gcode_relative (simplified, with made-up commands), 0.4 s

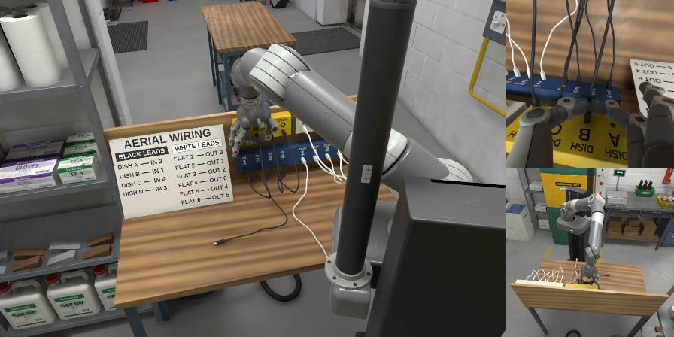R 559 453 222, 18 -6 -98, -41 90 -13, 0, tips 0 -12 159, 30 95 176, 0 8 160, -30 94 176. Base. Camera -557 218 944, 78 18 -59, 20 -98 -4

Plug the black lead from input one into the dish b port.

G91 G1 X0.3 Y0.6 Z0.0
M100 (base) -0.4 0.0 0.0
